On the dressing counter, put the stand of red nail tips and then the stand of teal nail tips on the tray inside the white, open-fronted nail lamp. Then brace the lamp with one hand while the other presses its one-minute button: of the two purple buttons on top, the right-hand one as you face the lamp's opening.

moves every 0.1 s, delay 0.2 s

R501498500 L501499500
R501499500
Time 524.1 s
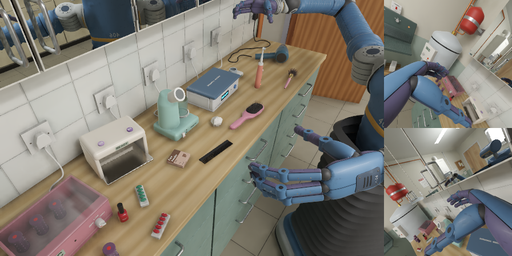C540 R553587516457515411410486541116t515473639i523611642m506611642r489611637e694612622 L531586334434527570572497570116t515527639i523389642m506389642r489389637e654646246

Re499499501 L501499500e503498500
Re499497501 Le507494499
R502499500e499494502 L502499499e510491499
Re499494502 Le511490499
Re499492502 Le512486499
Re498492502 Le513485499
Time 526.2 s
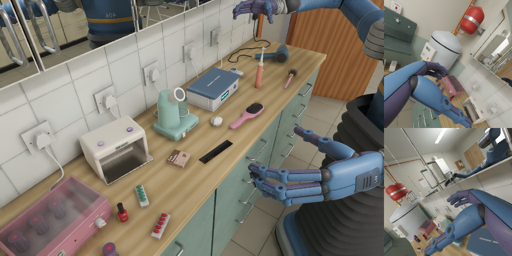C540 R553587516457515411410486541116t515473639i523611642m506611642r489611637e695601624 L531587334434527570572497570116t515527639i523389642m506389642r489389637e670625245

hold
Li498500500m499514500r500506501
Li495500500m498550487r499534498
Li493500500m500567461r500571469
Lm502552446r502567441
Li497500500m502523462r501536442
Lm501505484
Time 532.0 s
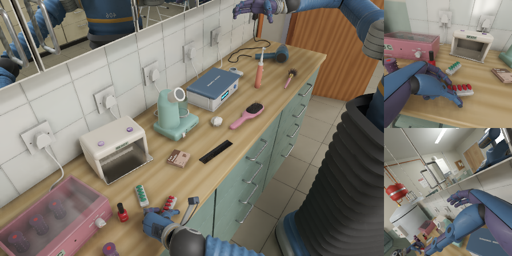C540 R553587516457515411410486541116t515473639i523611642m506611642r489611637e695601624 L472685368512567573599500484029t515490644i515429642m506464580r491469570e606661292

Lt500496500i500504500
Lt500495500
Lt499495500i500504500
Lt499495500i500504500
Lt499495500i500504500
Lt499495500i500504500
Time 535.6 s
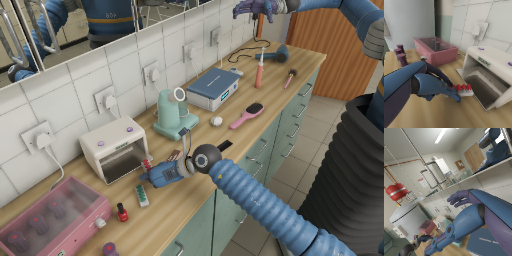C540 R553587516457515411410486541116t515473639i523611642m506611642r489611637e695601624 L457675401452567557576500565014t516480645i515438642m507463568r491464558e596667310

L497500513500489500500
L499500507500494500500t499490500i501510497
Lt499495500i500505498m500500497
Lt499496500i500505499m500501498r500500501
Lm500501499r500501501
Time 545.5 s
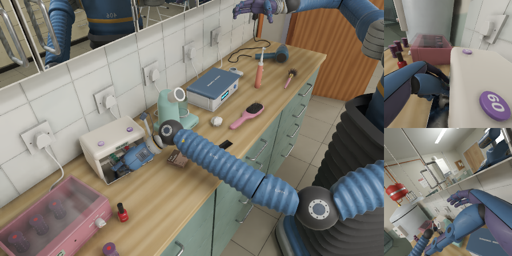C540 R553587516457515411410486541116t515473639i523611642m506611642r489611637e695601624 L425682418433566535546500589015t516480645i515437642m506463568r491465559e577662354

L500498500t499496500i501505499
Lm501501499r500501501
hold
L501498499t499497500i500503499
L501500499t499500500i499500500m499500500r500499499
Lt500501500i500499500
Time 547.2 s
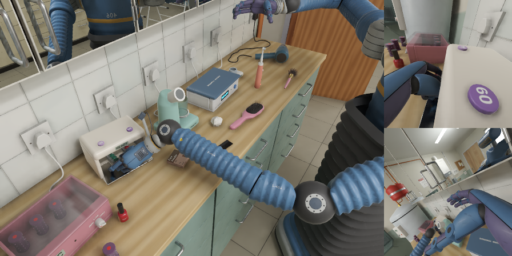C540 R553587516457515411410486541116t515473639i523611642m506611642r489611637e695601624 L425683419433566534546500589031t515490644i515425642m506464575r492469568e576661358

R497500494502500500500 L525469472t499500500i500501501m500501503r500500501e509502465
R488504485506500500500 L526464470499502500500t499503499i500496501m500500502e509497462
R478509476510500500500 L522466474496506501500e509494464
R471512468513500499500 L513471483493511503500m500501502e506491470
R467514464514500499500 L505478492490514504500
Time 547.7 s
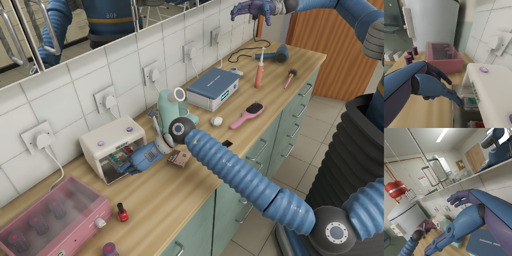C540 R551588514457519412410484541116t515473639i523611642m506611642r489612637e690601624 L436670406433566535547501588026t515488645i515430642m506465578r491469570e581663339

R466514462515500499500 L500482497489515504500
R467513462515500500500 L498484500490515504500
R467513462515500500500 L498485501490515504500
R468513461515500500500 L498485499490515504500
R467513461516500500500 L498485500490516504500e498482486
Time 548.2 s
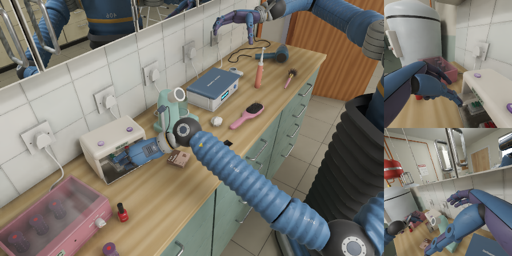C540 R530599494458544420409475534116t515473639i523611642m506611642r489612637e653602623 L438659402438568539568521571028t515490644i515428642m506465579r491469571e583658326

R467514461516500499500 L498486500490516504500e498481486
R467514461515500499500e436502469 L498485500490515505500e497481489
R467515461515500500500e439499466 L498486501490515505500
R467514462515500500500 L497487501490515504500
R468515461515500500500 L496489502490515504500
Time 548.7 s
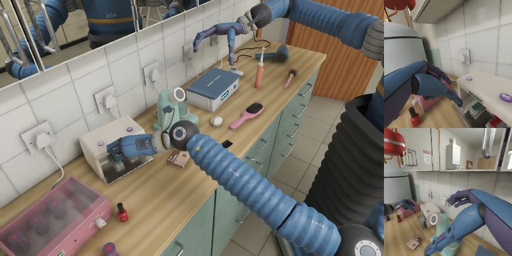C540 R511609475460565436409468525116t515473639i523611642m506611642r489612637e616605610 L436652403444572542582538543028t515490644i515428642m506465579r491469571e582649317

R467515461515500500500 L495492502490516504500
R467514461515500500500 L494494503490516504500
R467515461515500500500 L493496504489515504500
R466515463515500500500e457493452 L493497505489515504500
R463515466514500500500 L493497505490515504500
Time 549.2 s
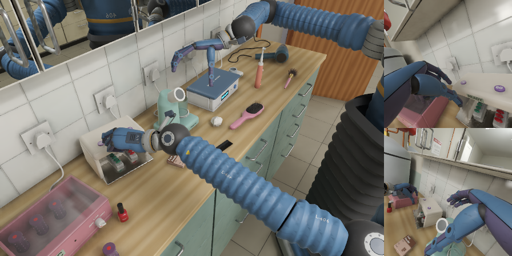C540 R492619455461581456408464515116t515473639i523611642m506611642r489612637e587604589 L433649405451576542586550510028t515490644i515428642m506465579r491469571e580636313

R463514471513500500500 L493497505491515504500
R465513476511500500500 L494498505491514503500
R466512480509500500500 L495497503491512503500e489463513
R467512484507500500500 L495497502492511503500e491481515
R467511487507500501500 L496498503493510503500e491501517
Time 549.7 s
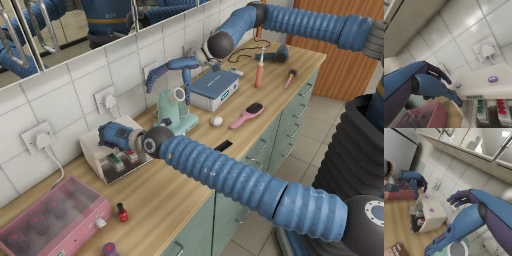C540 R472628441463590476407463506116t515473639i523611642m506611642r489612637e567601566 L429649408456580540580555478028t515490644i515428642m506465579r491469571e575617315

R465512489507500501500 L496498505492511503500e493522520
R461512488507500501500 L495498505491513503500e492534526
R461513489506500500500 L495499504491513503500
R468510491505500500500 L497499504493511503500
R479505495504500501500 L498497503495508503500
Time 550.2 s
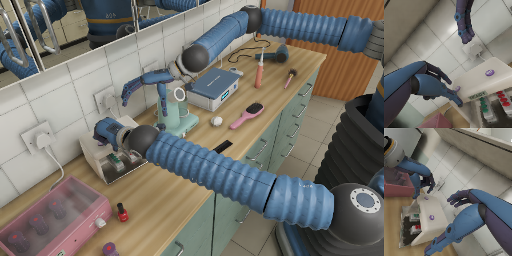C540 R451636435463592489407463500116t515473639i523611642m506611642r489612637e558600550 L425649410460584537570554453028t515490644i515428642m506465579r491469571e572618322

R491501497 L501497501
hold
hold
hold
hold
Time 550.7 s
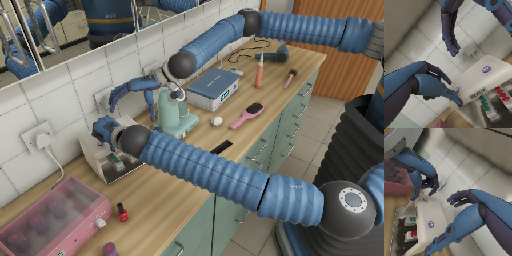C540 R443639433463593493407463499116t515473639i523611642m506611642r489612637e554601541 L424649411461585536563553443028t515490644i515428642m506465579r491469571e570622328

R501498500
R502497499 L502497500
R502496499
hold
hold
R502498499 L502498500
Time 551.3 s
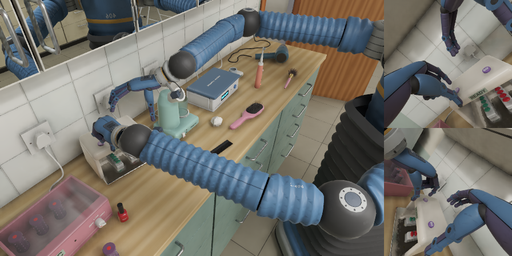C540 R443638433463593493407463499116t515473639i523611642m506611642r489612637e554601541 L424649411461585536563553444028t515490644i515428642m506465579r491469571e570622328

hold
Lt499502500i500497501m501500503
Lt500508501i502486502m500500517r500500508
Lt499524498i505473502m498483545r499496533
Lt499529496i506469499m498448557r497458561
Lt500525495i506477498m500433539r497429553
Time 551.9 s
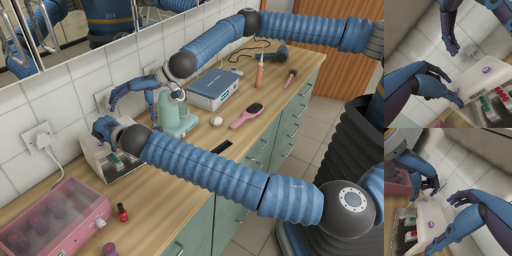C540 R443638433463593493407463499116t515473639i523611642m506611642r489612637e554601541 L424649411461585536563553444038t516495645i516418644m506466592r492470577e570622328

Lm502453514r499436527
Lt500508497m502480501r501463503
Lm501488500r501484498
hold
Rt502501500i500501500
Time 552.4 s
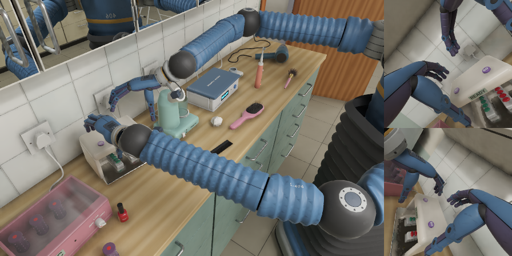C540 R443638433463593493407463499116t515473639i523611642m506611642r489612637e554601541 L424649411461585536563553444116t515526639i523389643m506397642r489394638e570622328

Rt522516505i501512496m500506500r500502500
Rt559552498i502526488m499525497r499510498
Rt569588476i502532483m499541490r496526493
Rt537607451i502528482m498540485r494539483
Rt490592450m499531481r494532482
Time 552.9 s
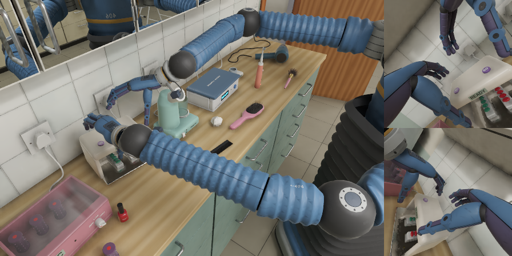C540 R443638433463593493407463499108t563508641i525631634m506630641r489619636e554601541 L424649411461585536563553444116t515527639i523389643m506389642r489389637e570622328

Rt473553471i501512489m499518486
Rt482518491m500506495r499508492
Rt494499503i495488511m499483513r500501500
Rt494482512i488445532m499428527r501468520
Rt483465515i490407529m501381493r505401516
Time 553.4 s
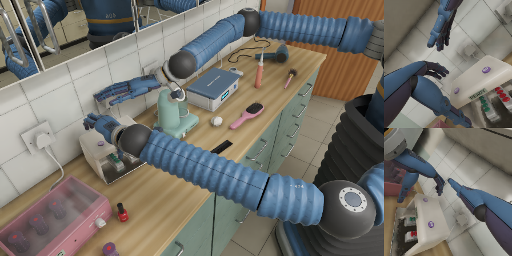C540 R443638433463593493407463499032t569616586i526657615m504669621r482659615e554601541 L424649411461585536563553444116t515527639i523389643m506389642r489389637e570622328

Rt468451506i496410510m503395449r509381465
Rt465446493m502447443r508421432
Rt472452483i500482496
Rt483458475i499495498m501499493
Rt490458470m500499497r500501495
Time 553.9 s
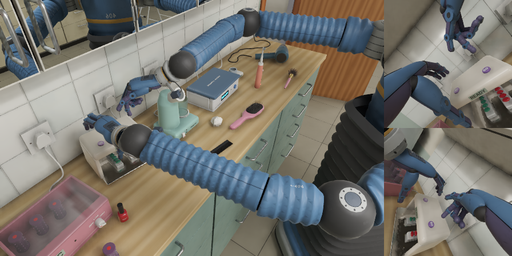C540 R443638433463593493407463499000t537590621i514552645m506535590r492531580e554601541 L424649411461585536563553444116t515527639i523389643m506389642r489389637e570622328

Rt494455472i499498498m500499497
Rt496469490i498499499m500499497
Rt497491496i498499499m500499497
Ri498499499m500499497
Ri498499499m500500497
